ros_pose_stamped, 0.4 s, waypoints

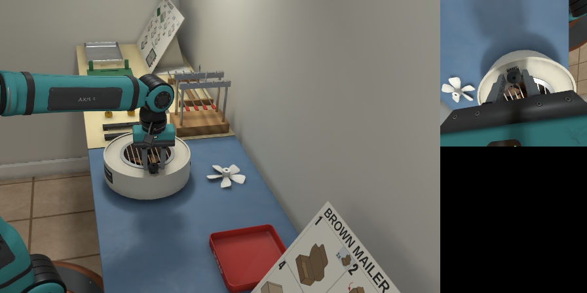R 351 232 110, 0 0 -100, -97 -23 0, 37. Camera 504 -803 837, 2 85 -53, 100 2 8
pose: {position: {x: 0.3512, y: 0.2319, z: 0.1103}, orientation: {x: 0.783, y: -0.622, z: 0.001, w: 0.000}}
gripper: {position: 0.0367}

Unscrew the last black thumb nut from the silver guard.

pose: {position: {x: 0.3513, y: 0.2318, z: 0.1103}, orientation: {x: 0.414, y: -0.910, z: -0.003, w: -0.001}}
